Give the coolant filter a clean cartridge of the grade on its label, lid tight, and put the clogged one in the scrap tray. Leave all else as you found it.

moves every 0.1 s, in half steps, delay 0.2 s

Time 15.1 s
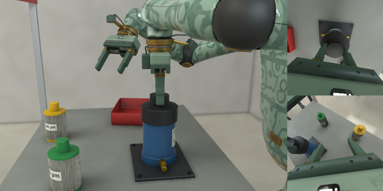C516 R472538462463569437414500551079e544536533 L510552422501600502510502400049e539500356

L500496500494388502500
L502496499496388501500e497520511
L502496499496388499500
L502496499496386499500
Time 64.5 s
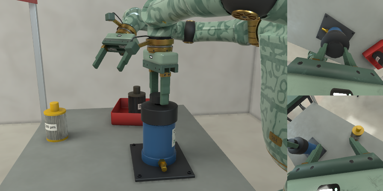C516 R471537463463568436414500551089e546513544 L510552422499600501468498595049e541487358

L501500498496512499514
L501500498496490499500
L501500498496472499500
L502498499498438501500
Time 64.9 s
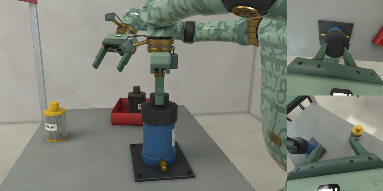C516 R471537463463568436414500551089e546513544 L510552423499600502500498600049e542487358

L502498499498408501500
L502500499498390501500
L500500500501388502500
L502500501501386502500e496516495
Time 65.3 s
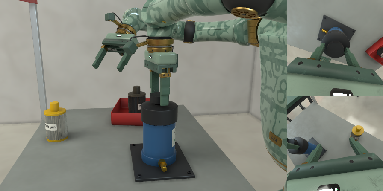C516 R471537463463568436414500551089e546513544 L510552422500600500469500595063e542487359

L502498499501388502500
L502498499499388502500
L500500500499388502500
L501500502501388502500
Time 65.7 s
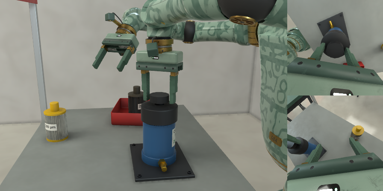C516 R471537463463568436414500551089e546513544 L510552422500600500406500534063e541490358

L502498499501386502500
L502498499501388502500
L502500501499388502500e497520497
L502500501499388502500
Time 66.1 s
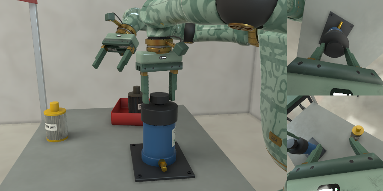C516 R471537463463568436414500551089e546513544 L510552422501600500411501454063e540492358

L500500500501388502500
L500498500501388502500
L502498499501388502500
L502498501499386502500
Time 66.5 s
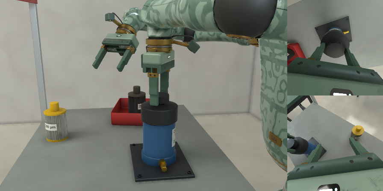C516 R471537463463568436414500551089e546513544 L510552422500600500472500404063e540496357

L502500499498386501500
L500500500500390500500
L500500500501388502500e498530499
L502498501501386502500
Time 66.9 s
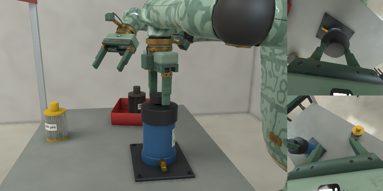C516 R471537463463568436414500551089e546513544 L510552422500600500551500414063e539499357

L502500501499386502500
L502500499498388501500
L502500499500392500500
L502498499501408502500
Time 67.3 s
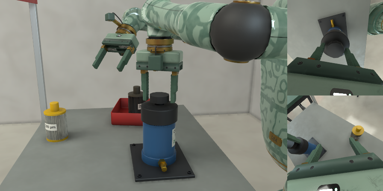C516 R471537463463568436414500551089e546513544 L510552422500600500598500479063e539504357

L502498501501432502500
L502498501500462500500
L502500499500486500474
hold
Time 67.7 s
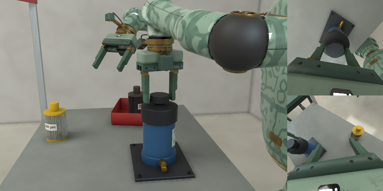C516 R471537463463568436414500551089e546513544 L510552422499600500590500543063e539508358

L500500500500500500500
hold
hold
hold
hold
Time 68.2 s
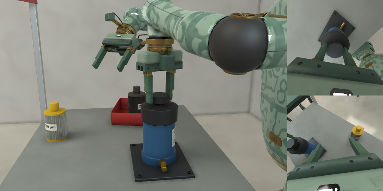C516 R471537463463568436414500551089e546513544 L510552422499600500587500549049e539508358

hold
L502500499499524498500
L502500499499554498500
L502500499499584498500
L502500499499602498500
L502500499499612498500
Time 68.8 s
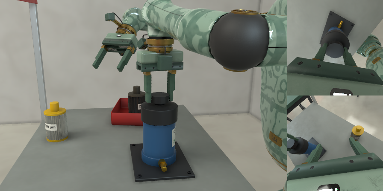C516 R471537463463568436414500551089e546513544 L510552422499600500594501533049e539507357

L502500499499614496500
L500500500497614497500
L500500500497614497500e502482501
L499500498497614497500
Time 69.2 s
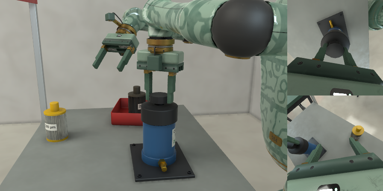C516 R471537463463568436414500551089e546513544 L510552422499600501590501457049e539502356

L499500498497614497500
L499500498497614497500
L499500498495614497500
L500500500495614497500
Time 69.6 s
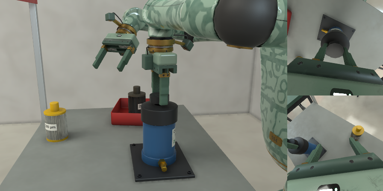C516 R471537463463568436414500551089e546513544 L510552422499600502520502402049e539499356

L500500500496614499500
L500500500496612499500
L500500500496614499500
L500500500496616499500e502488508
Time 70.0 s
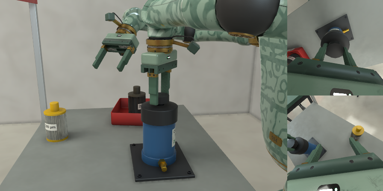C516 R471537463463568436414500551089e546513544 L510552422500600502442502419049e540494356

L500500500498616499500
L500500500498614499500
L500500500498614499500
L500500500498614499500
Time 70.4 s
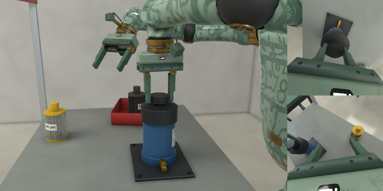C516 R471537463463568436414500551089e546513544 L510552422500600501401500489049e541492357

L500500500498614499500
L500500500498614499500
L500500500498614499500
L502500499498614499500
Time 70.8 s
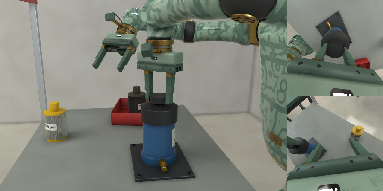C516 R471537463463568436414500551089e546513544 L510552422500600501424499565049e541489358

L502500499498610499500
L501500498498594499500
L501500498498570499500
L501500498498540499500
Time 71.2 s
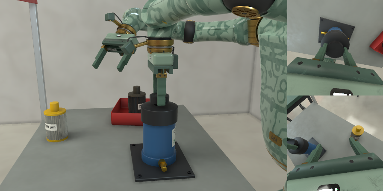C516 R471537463463568436414500551089e546513544 L510552423500600501495499600049e542486358

L501500498496512499514
L501500498496490499500
L502500499498474499500
L502498499500440500500
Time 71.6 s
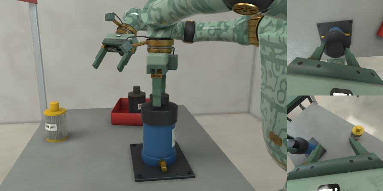C516 R471537463463568436414500551089e546513544 L510552422500600500518500598063e542486359

L500498500501408502500e495516497
L500498500499392502500
L502500499501390502500
L502500501501390502500
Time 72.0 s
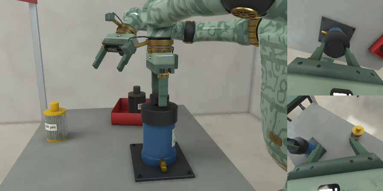C516 R471537463463568436414500551089e546513544 L510552422500600500469500595063e542487359

L502498499501390502500
L502498499501390502500
L500500500501392502500
L501500502501390502500
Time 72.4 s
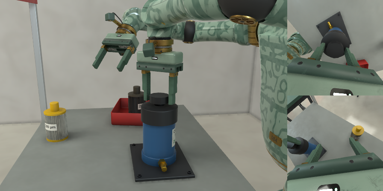C516 R471537463463568436414500551089e546513544 L510552422500600500415500553063e541489358

L502500501499390502500
L502500499499390502500
L502498499501392502500
L500498500501390502500
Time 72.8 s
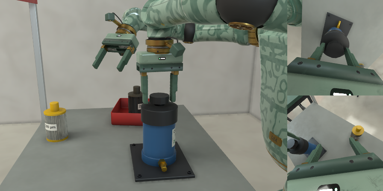C516 R471537463463568436414500551089e546513544 L510552422500600500406500467063e540491358

L502500501501390502500
L502500501501392502500
L502498499501390502500e496522499
L500498500500390500500
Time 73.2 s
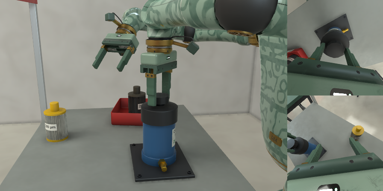C516 R471537463463568436414500551089e546513544 L510552422500600500457500410063e540494357

L500500500500390500500
L502500499499390502500
L502500499499390502500
L502498501501390502500
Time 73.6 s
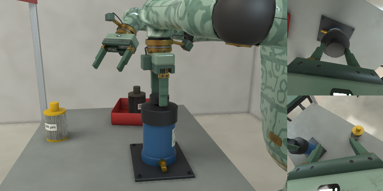C516 R471537463463568436414500551089e546513544 L510552422500600500535500406063e539498357

L502498499501394502500
L502500499500408500500
L500500500500432500500
L500500500500462500500
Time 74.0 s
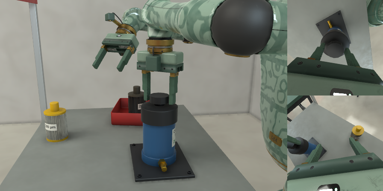C516 R471537463463568436414500551089e546513544 L510552422499600500590501457063e539502357

L502498499498486501474
hold
L502498501500500500500
hold
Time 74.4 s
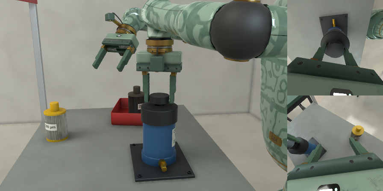C516 R471537463463568436414500551089e546513544 L510552422500600500598500481055e539503357

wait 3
L501498502500526500500
L501498502500554500500
L500498500500582500500e501490498
L500500500501602498500
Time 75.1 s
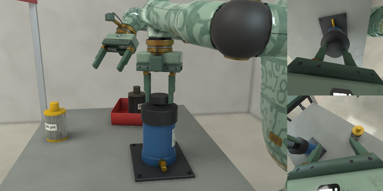C516 R471537463463568436414500550089e546513544 L510552422500600500597500474049e539503357

L502500499501610498500
L502500499499612498500
L502500499499612496500
L502500499499614496500
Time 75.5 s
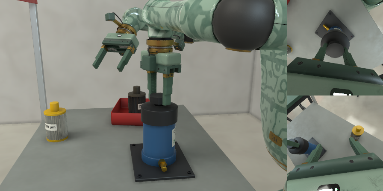C516 R471537463463568436414500551089e546513544 L510552422499600500551501414049e539500357

L502500499499612496500
L502500499497612497500
L502500499497612497500
L502500499497614497500e500490508
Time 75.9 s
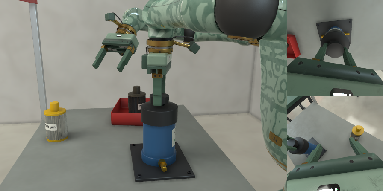C516 R471537463463568436414500551089e546513544 L510552422499600501472501404049e540496356

L502500499497614497500
L501500498497612497500
L501500498497612497500
L501500498497608497500
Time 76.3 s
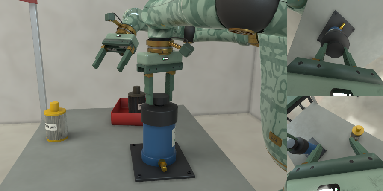C516 R471537463463568436414500551089e546513544 L510552422499600501415500447049e540493357

L501500498497592497500
L501500498497572497500
L501500498495554497500
L499500498495540497500
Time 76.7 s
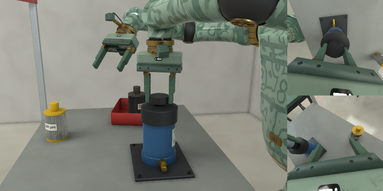C516 R471537463463568436414500551089e546513544 L510552422499600502403499525049e541490357

L499500498496522499500
hold
L501500498498508499500
hold
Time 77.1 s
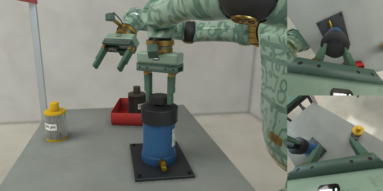C516 R471537463463568436414500551089e546513544 L510552422499600501410499544049e541489358

hold
L499500498498506499530
L499498498
L502498499498506499500
L502496501498504499503
L502484499
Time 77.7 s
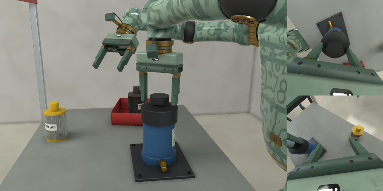C516 R471537463463568436414500551089e546513544 L510552422500600501411499545079e541489358

L502470499501502502506
L499450498507508510500
L497436497516514520505
L495436489523520529500
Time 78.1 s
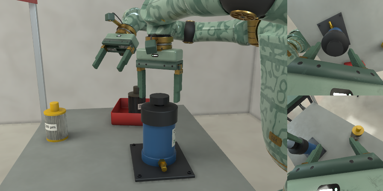C516 R471537463463568436414500551089e546513544 L510549422500600500412500547088e542487358

L496446478527526536505
L495458470528528538500
L498466465530526537504
L499472463530526537500
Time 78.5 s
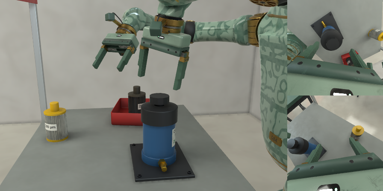C516 R471537463463568436414500550089e546513544 L509537420481597516422475557098e546483345

L501472460528526538505
L500470458528526538500
L503472460526524532500
L504478465519518523500
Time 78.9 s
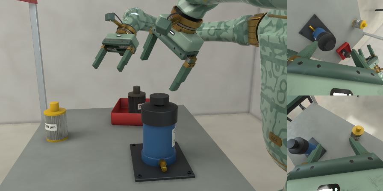C516 R471537463463568436414500550089e546513544 L509531413462585537442447562107e555489323

L503482474513512515500
L500490487507506508500
hold
hold
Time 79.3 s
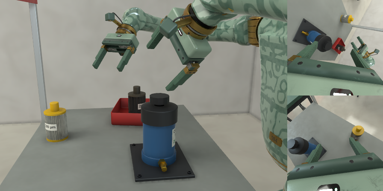C516 R471537463463568436414500550089e546513544 L509525405452567557465426558107e565497309

hold
hold
hold
hold
